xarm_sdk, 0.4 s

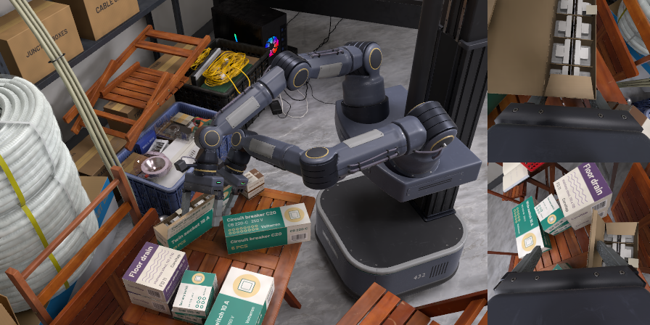R 719 150 668, 34 55 -76, 58 -76 -29, 110. L 640 7 552, 54 25 -80, 42 -91 0, 70. Camera 805 1098 1684, -17 -73 -66, -95 30 -8
right.set_servo_cartesian([718.9, 149.8, 668.3, -159.3, -35.5, 25.0])
right.set_gripper_position(850)
left.set_servo_cartesian([639.7, 6.8, 552.2, -180.0, -36.5, 24.7])
left.set_gripper_position(537)

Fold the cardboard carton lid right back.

right.set_servo_cartesian([701.8, 176.1, 641.9, -165.3, -37.8, 29.2])
left.set_servo_cartesian([639.7, 6.8, 552.5, -180.3, -37.0, 24.9])
left.set_gripper_position(462)
